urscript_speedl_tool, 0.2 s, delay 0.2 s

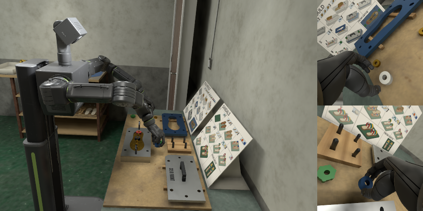R 34 650 1103, -2 100 0, 88 2 -47, 22, tips 12 20 104, 21 55 106, 6 55 105, -8 34 51, -17 33 46. L -38 652 1580, 0 100 0, -100 0 7, 38, tips 12 -14 104, 20 -65 105, 5 -65 106, -8 -34 55, -18 -33 50. Base. Camera 714, 2 36 93, 100 -6 0

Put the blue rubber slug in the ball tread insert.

speedl(in_tool([-0.081, -0.191, 0.002, 0.02, 0.00, -0.24]), a=5) # right
rq_move(235) # right
set_thumb([0.005, 0.005, -0.005]) # right
set_index([-0.001, -0.005, -0.004]) # right
set_middle([0.000, 0.000, 0.000]) # right
set_ring([0.000, 0.000, -0.005]) # right
set_little([0.000, 0.003, -0.005]) # right
speedl(in_tool([0.000, 0.000, 0.000, 0.00, 0.00, 0.00]), a=5) # left
rq_move(133) # left
set_thumb([0.000, 0.000, 0.000]) # left
set_index([0.000, 0.000, 0.000]) # left
set_middle([0.000, 0.000, 0.000]) # left
set_ring([0.000, 0.000, 0.000]) # left
set_little([0.000, 0.000, 0.000]) # left
set_base([0.000, 0.000, 0.00])
